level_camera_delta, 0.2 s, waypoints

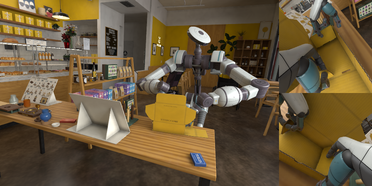R 179 454 1269, -9 99 5, -29 3 -96, 57, tips 21 5 153, 22 111 154, 9 54 93. L 354 486 1146, 1 100 1, 99 0 -10, 0, tips 24 -48 133, 28 -67 134, 9 -56 78. Base. Camera 530, 1 21 98, 100 -4 0

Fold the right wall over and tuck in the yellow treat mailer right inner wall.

R492503505500483497499t500500500i500499500m501500500 L501507499500500501501t502486492i503512492m500501502 B500500500
